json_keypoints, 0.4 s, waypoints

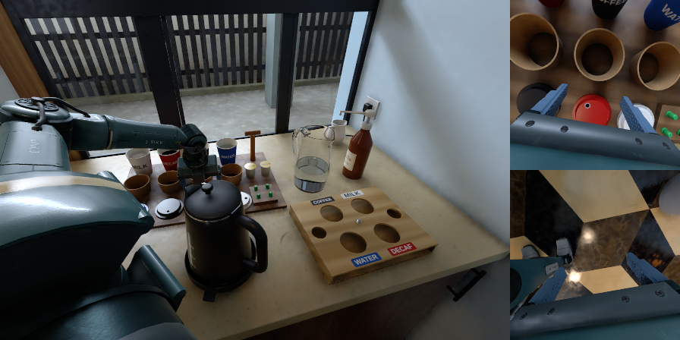R 91 -360 488, 0 -1 -100, 2 -100 1, 110. L 402 595 916, 16 20 -97, 80 -60 0, 96. Base. Head 44 37. Camera 92 61 1420, 58 56 -60, 69 -72 0
{"right": {"points": [90.8, -358.1, 608.3, 89.7, -294.8, 487.3, 92.2, -424.8, 489.2]}, "left": {"points": [383.0, 570.8, 1031.8, 448.3, 560.3, 916.1, 355.9, 630.3, 915.7]}, "base": [0.0, 0.0, 0.000], "head": [0.768, 0.639]}

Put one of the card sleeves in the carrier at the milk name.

{"right": {"points": [90.7, -357.7, 607.5, 89.6, -294.4, 486.6, 92.1, -424.4, 488.5]}, "left": {"points": [385.7, 570.7, 1052.7, 451.0, 559.9, 937.0, 358.8, 630.4, 936.6]}, "base": [0.0, -0.1, -0.001]}
